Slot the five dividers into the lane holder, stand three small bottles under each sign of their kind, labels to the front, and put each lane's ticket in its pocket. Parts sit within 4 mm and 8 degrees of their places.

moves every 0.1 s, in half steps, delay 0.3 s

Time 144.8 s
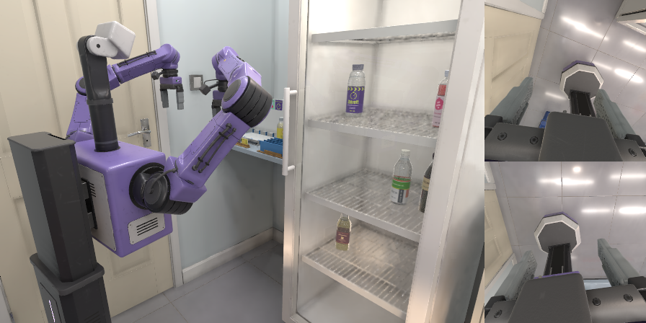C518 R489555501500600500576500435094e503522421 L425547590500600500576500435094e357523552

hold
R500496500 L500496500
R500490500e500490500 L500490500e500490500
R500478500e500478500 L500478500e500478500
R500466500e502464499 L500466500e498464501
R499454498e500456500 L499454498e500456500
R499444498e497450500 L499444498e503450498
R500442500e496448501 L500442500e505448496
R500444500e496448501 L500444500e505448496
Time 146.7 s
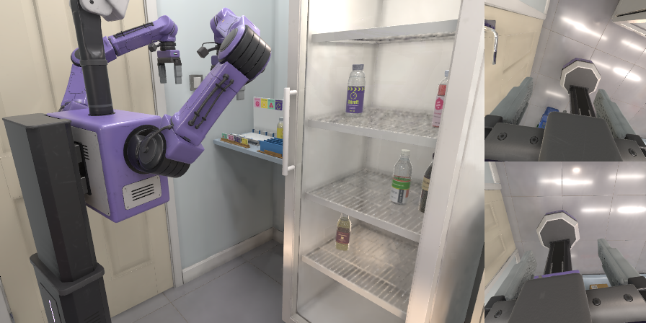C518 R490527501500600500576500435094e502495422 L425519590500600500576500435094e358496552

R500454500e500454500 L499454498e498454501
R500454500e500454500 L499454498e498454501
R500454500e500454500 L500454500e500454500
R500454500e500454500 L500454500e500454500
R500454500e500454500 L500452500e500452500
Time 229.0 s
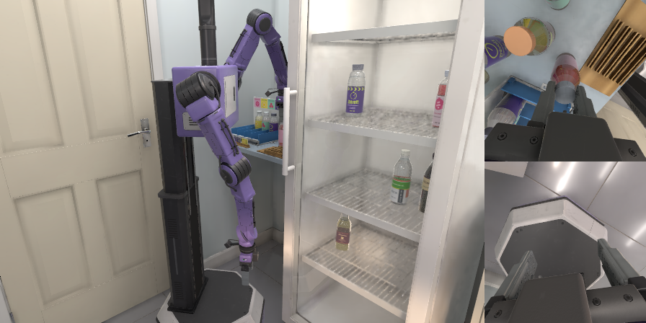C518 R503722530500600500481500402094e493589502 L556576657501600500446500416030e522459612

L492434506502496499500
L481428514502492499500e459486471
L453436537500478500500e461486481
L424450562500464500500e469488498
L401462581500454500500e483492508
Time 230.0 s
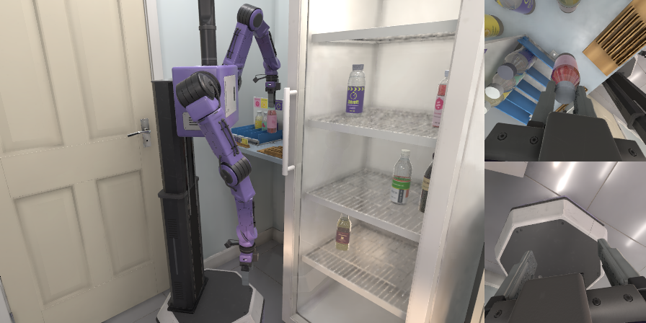C518 R503722530500600500481500402094e493589502 L539557672501600499472499404030e512455608

L403464607501444502500
L421464618501440502500
L457462629501438502500
L493462635501438502500e516530608
L529466636502442503500
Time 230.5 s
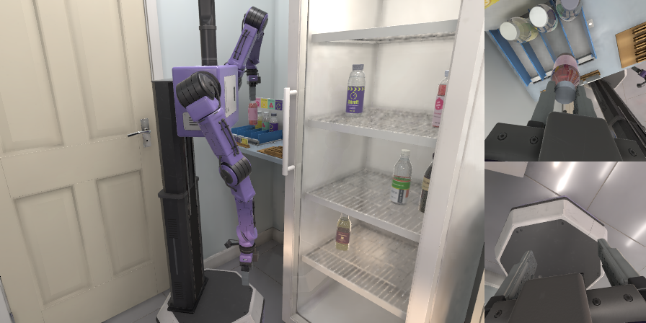C518 R503722530500600500481500402094e493588502 L517551691501600499510499401030e518457620

L547474627502448503500
L546494603503460500500
L535518571502472499500
L517552537502484499500
L508574514e520530530
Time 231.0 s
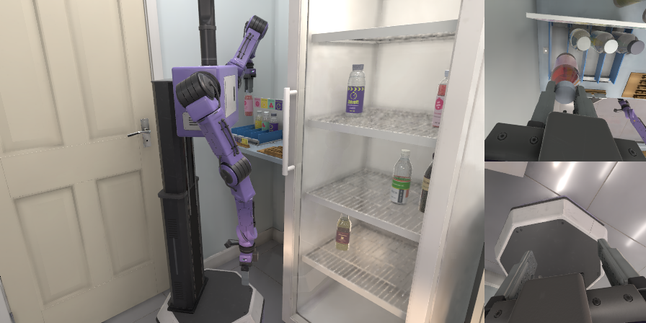C518 R503722530500600500481500402094e493589501 L512542721500600499555499416030e521463644

L503578500e520526520
L502564499
L502538499
hold
L499500498
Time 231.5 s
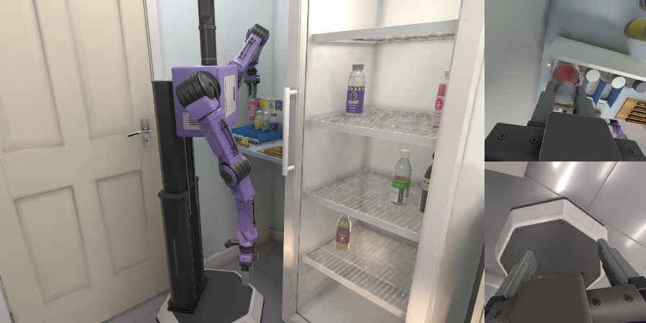C518 R503722530500600500481500402094e493588502 L517553733500600500568500427030e524470654

hold
hold
hold
hold
L500500500
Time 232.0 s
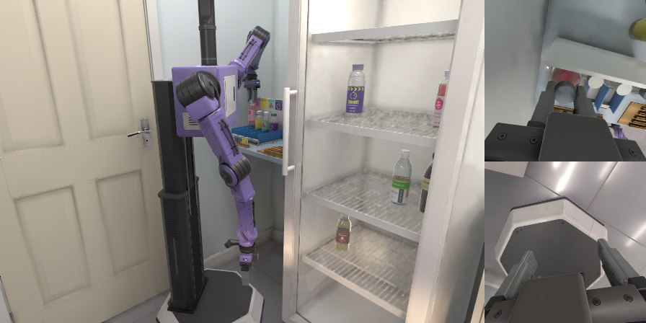C518 R503722530500600500481500402094e493589502 L517559733500600499568500427030e524472656

L500506500502498499500
L501518502
L502532499
L502546499
L502556499
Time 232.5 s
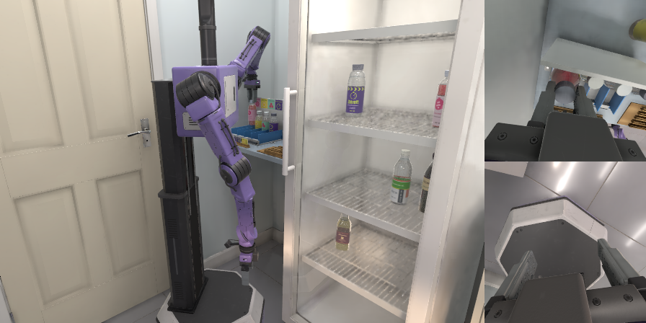C518 R503722530500600500481500402094e493589502 L518559733500600500568500427030e524472656

L502552499
L500544497
L500530497
L499518498
L499508498
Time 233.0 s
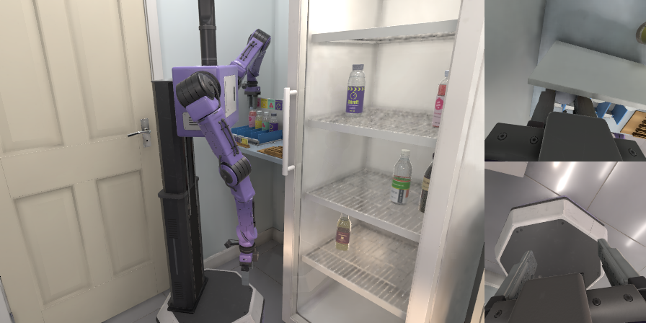C518 R503722530500600500481500402094e493589502 L518570733500600500569500427030e525475659

hold
hold
hold
L500502500500500500514
hold
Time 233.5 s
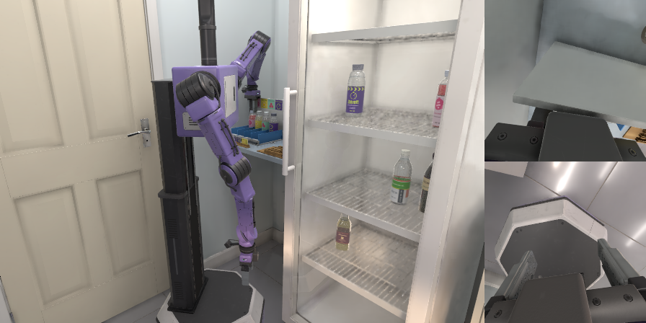C518 R503722530500600500481500402094e493588502 L518574733501600500569500427030e525477661

hold
hold
L500496500500500500506e506504498
L500474500
L500444500
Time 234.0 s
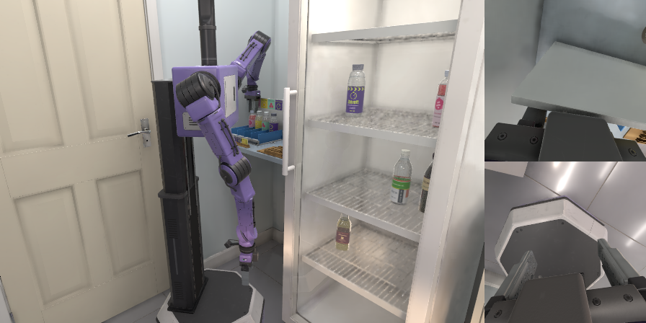C518 R503722530500600500481500402094e493589502 L518575733500600501569500427044e525477661

L500406500
L500384497
L515396494
L539426486498502501500e508482467
L582460476e527498465
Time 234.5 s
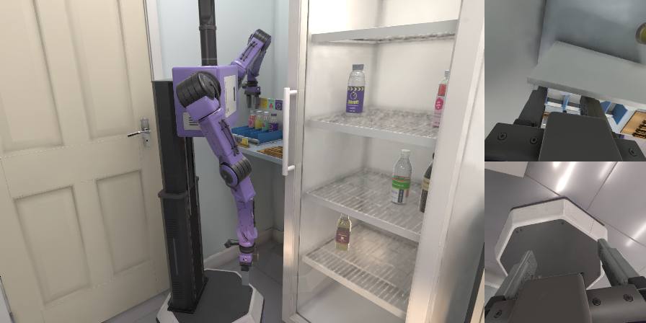C518 R503722530500600500481500402094e493589501 L518566733500600501569500427050e525474657

L619484466498504501500e537506463
L643496458500506500500e539510461
L650498453500506500500e539514466
L647500453499506498500e539520471
L641504455499506498500e537526480
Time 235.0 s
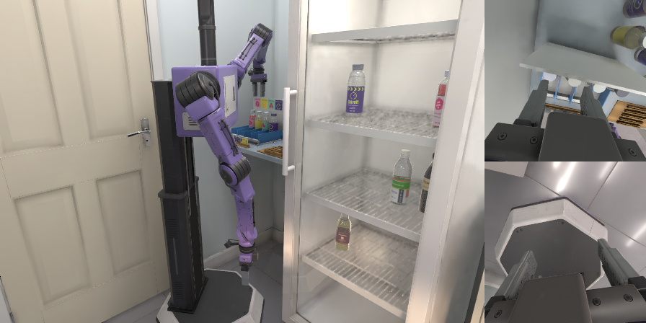C518 R503722530500600500481500402094e493589502 L531550729500600500568500427050e528470649

L620518463e533528488
L593536474499504498500e529530496
L554564485
L521584494
L502584499
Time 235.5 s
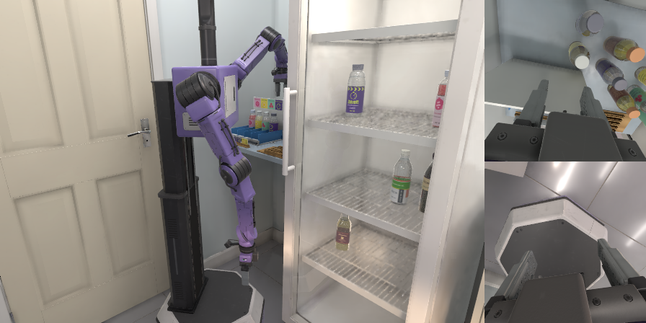C518 R503722530500600500481500402094e494589501 L564551719500600500564501423050e537475642

L498570501
L500542500
hold
hold
hold
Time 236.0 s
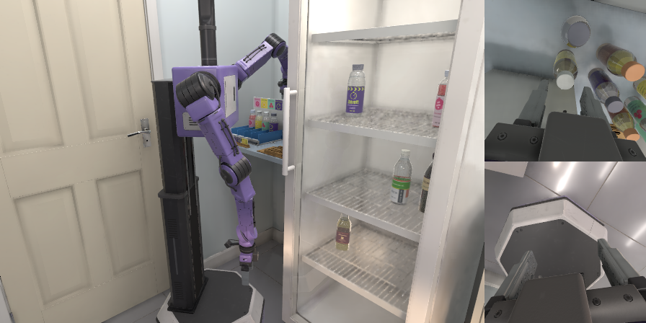C518 R503722530500600500481500402094e493589501 L571567717500600500564500423050e542482645

hold
L500514500
L500530500
L499538498e514522505
L498536501
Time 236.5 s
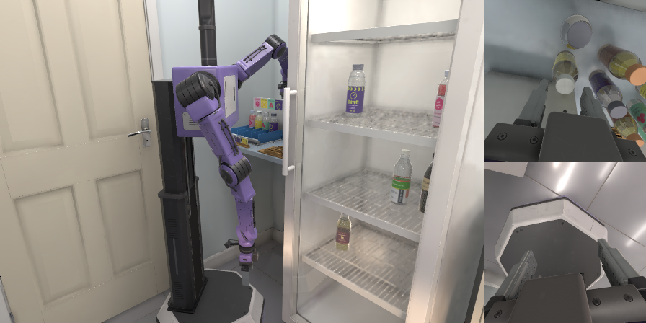C518 R503722530500600500481500402094e493589502 L571570717500600500564500423050e542483645

L500522500
L500510500500500500460
L499500498500500500460
L499500498500500500464
hold
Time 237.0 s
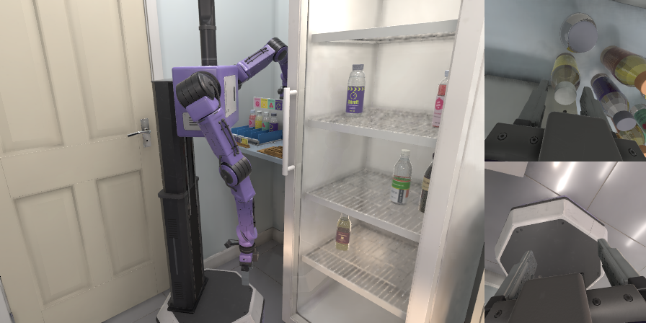C518 R503722530500600500481500402094e493589501 L570577717500600500564500423050e544486646

L500494500
L500472500
L500442500
L499400498
L499366498e473450480
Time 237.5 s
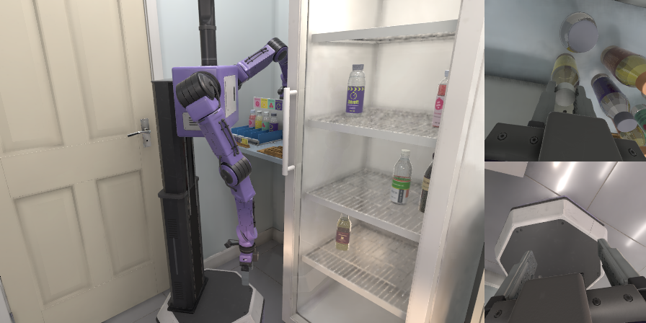C518 R503722530500600500481500402094e493589501 L570577717500600500564500423029e544487646

L499346498e468448481
L500340500e465452486
L500342500e459456495
L500346500e460464503
L497362500
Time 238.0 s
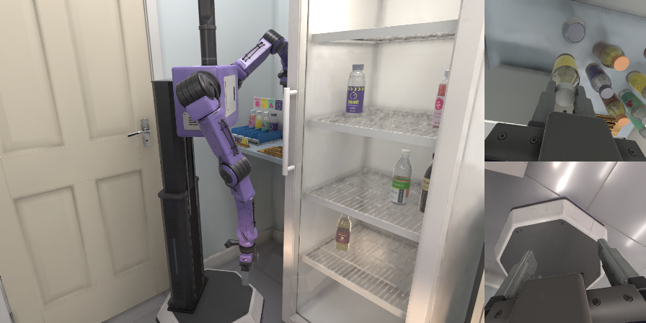C518 R503722530500600500481500402094e493588502 L570551717500600499564500423029e539478643

L490384497
L456420495
L417454492
L378480486e460454450
L354490481
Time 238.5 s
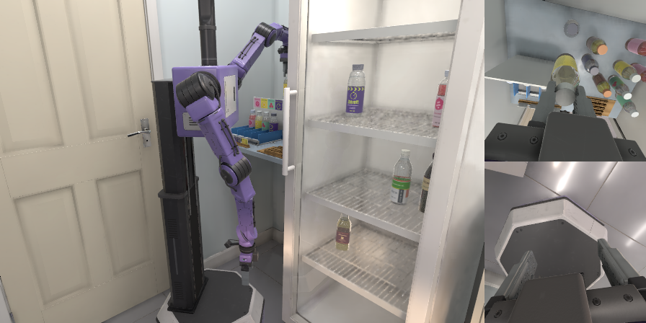C518 R503722530500600500481500402094e493589502 L570521717500600500564500423029e530469643

L343496480
L344500481e473474453
L350504482e484484462
L364512484e506498471
L402534488e514506485
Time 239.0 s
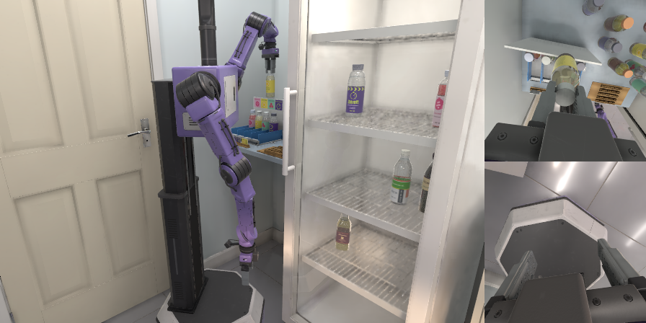C518 R503722530500600500481500402094e493589501 L540516714501600500564499423029e520459634

L442558493
L479582498
L494596499
L500602500e528520521
L500602500e530522523
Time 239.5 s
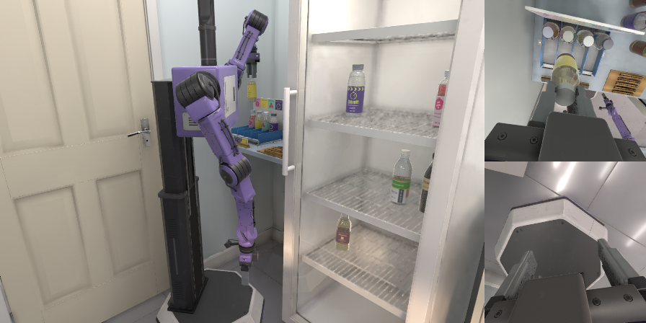C518 R503722530500600500481500402094e494589501 L516523711501600500564499423029e520458628

L499602498e527522530
L500600497e521520532
L500586497e517518530
L499568498
L499538498
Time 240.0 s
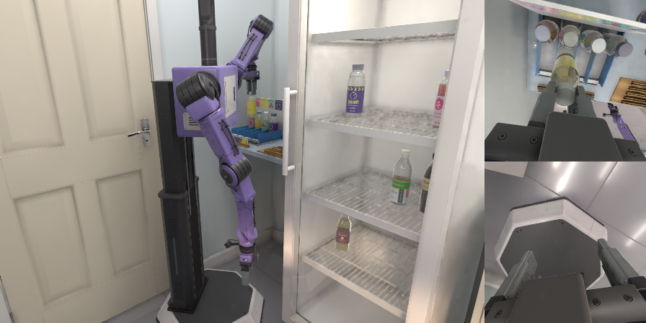C518 R503722530500600500481500402094e494589501 L516548711500600500564500423029e526462633

hold
hold
hold
hold
L501500502
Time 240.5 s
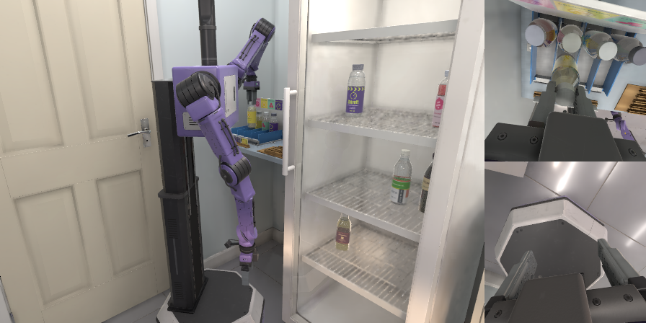C518 R503722530500600500481500402094e493588502 L516560711500600500563500423029e528465638

L501504502
L503516500
L503530500
L504546502
L504554502
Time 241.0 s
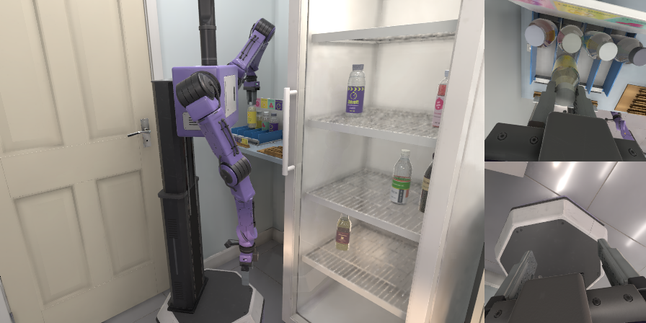C518 R503722530500600500481500402094e493589502 L516560712500600500564500423029e528466638

L502552503
L500544500
L499530498e506514515
L499518496
L500508497
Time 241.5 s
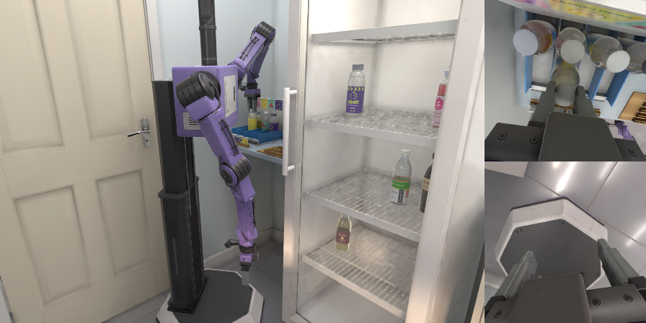C518 R503722530500600500481500402094e493589502 L517571712500600500564500423029e529469643

hold
hold
hold
hold
hold
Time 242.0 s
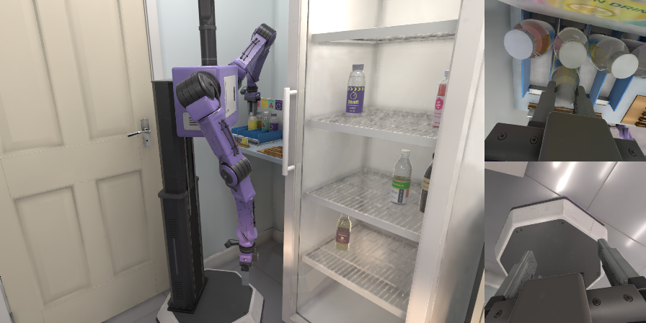C518 R503722530500600500481500402094e494589501 L517575712500600500564500423029e530471646

hold
L499496498
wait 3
L500498500500500500515
hold
hold
L499500498
L499488498500500500506
L500466500
